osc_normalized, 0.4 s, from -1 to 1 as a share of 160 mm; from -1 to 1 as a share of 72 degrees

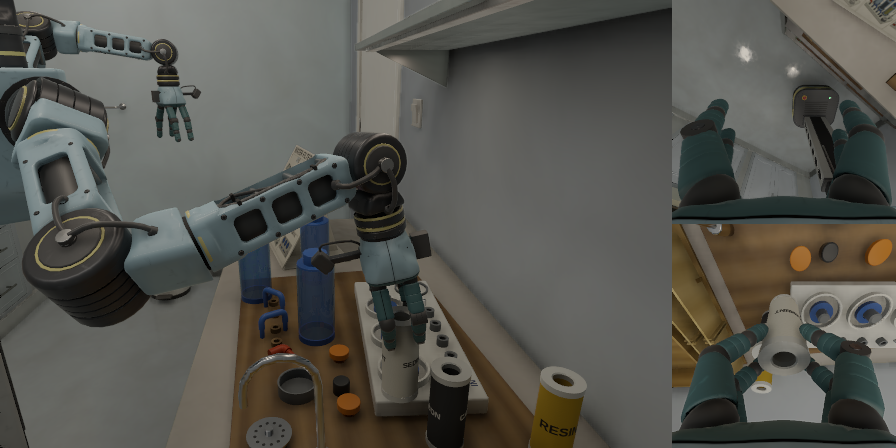R 337 -624 168, 16 -14 -98, 63 77 0, 30, tips 19 -23 130, 19 23 131, -19 22 131, -19 -22 131. L 447 318 325, 0 0 -100, 0 -100 0, 112, tips 19 66 131, 19 -66 131, -19 -66 131, -19 66 131. Base. Camera -50 -930 470, 63 71 -32, 74 -67 0

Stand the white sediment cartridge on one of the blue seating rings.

[0.302, 0.197, 0.048, 0.000, 0.000, 0.000, 0.73, -0.005, 0.021, -0.007, 0.000, -0.026, -0.013, 0.000, -0.026, -0.010, 0.000, 0.022, -0.013, 0.003, 0.001, -0.001, 0.000, 0.000, 0.000, -1.00, 0.000, 0.000, 0.000, 0.000, 0.000, 0.000, 0.000, 0.000, 0.000, 0.000, 0.000, 0.000, 0.000, 0.000, 0.000]
